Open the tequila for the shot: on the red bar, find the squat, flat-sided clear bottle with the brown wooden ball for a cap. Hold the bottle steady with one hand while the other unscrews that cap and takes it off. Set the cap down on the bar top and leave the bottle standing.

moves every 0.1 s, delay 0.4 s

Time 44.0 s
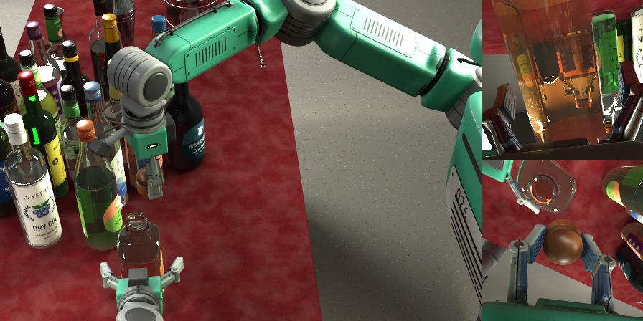C542 R467702469499600499463500593042e532647525 L459742452491534594400500490116e531710349

R506552510501510500500e496523509 L503491477
R503555502500510500500 L504486463
R502555499500510500500 L506482454e505496462
R502555498500511501500 L507480450
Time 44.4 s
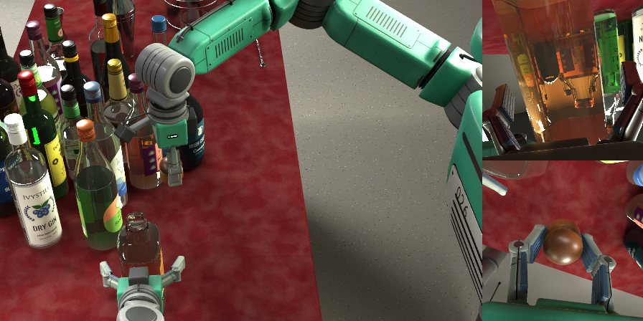C542 R472713483500600499476501597042e537650538 L459741452491534594401500490116e531710349

R502554498500510501500 L507481452500501500500
R502548499500506501500e491527494 L506485461
R501540500 L505488472
R501530501 L504493486
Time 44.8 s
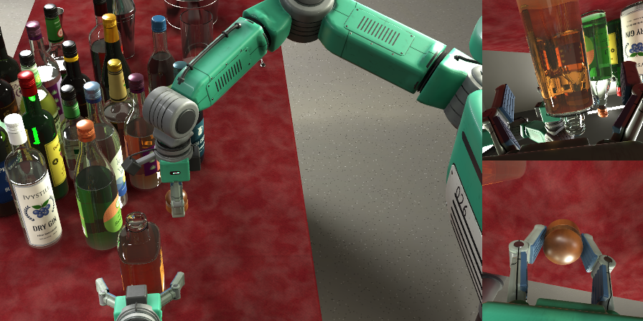C542 R473737485500600500491500600042e535659540 L460736437490534594401500489116e532708335

R501521501 L502496495
R501513499500500500500
R502508499
R502503500
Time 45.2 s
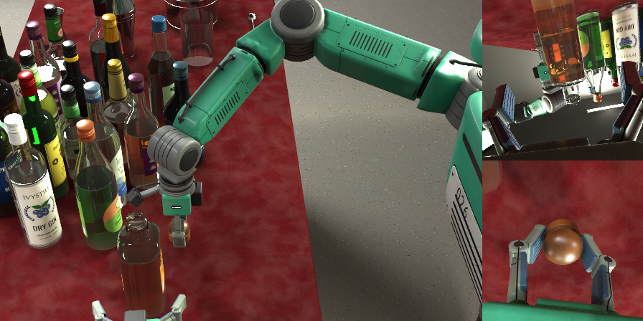C542 R473757485500600500498500600042e532669538 L462731422490534594401500490116e535705321

hold
hold
hold
hold
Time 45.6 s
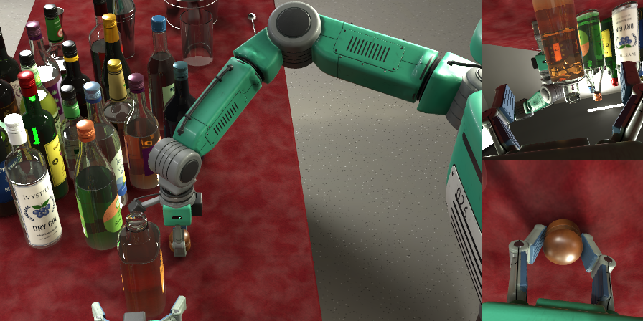C542 R473763485500600500498500600042e531672537 L462730422491534594400500490116e536705320

L501499499
L501499498
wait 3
R501501500500500500524
hold
hold
